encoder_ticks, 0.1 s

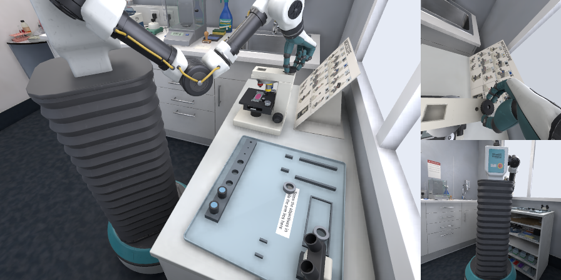R joints 40 4 91 10 -94 -8, 600 -240 1078, 0 -1 -100, 99 17 0, 35, tips 15 21 125, 24 72 126, 6 72 125, -10 40 63, -22 40 55. Torso joints 448. Base. Camera 39 -802 1382, 30 70 -65, 91 -41 -3
2501,2094,3079,2157,980,1958,35,15,21,125,24,72,126,6,72,125,-10,40,63,-22,40,55,448,0,0,2048

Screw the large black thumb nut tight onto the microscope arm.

2554,2176,3002,2433,930,1689,35,15,22,125,24,72,126,6,72,125,-10,40,65,-21,39,58,448,0,0,2048
